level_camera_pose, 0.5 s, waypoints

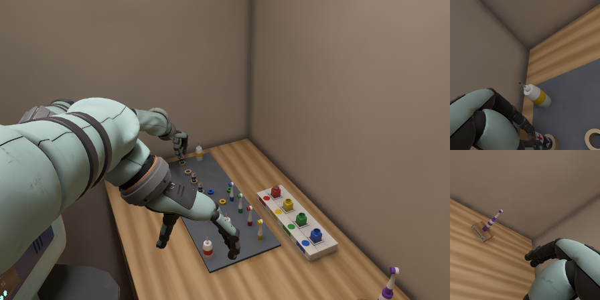R -46 381 350, 0 100 0, 99 0 -10, 81, tips 13 -10 103, 18 89 104, 3 90 105. L -170 726 1106, 1 100 0, -50 0 -86, 5, tips 12 -25 105, 13 -49 106, 5 -36 62. Base. Camera 1586, -1 54 84, 100 2 0
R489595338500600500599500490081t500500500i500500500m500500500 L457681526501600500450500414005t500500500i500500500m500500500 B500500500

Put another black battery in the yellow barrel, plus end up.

L458678526501600500450500414000t501488496i502511496m500500495
